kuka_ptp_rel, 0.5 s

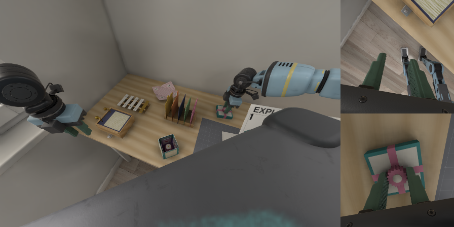R joints 116 76 -118 100 -93 67 -35, 423 -479 858, 0 1 -100, -86 52 0, 29. L joints 137 41 -120 113 104 -71 49, 448 196 1002, 0 -1 -100, -26 -96 1, 36. Torso joints 455. Base. Head -22 53. Camera 153 -28 1363, 56 -22 -80, -37 -93 0

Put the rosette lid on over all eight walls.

R: PTP_REL {A1 1.95, A2 1.03, A3 1.70, A4 1.78, A5 0.45, A6 3.61, A7 0.28}
R: GRIP(25.4)
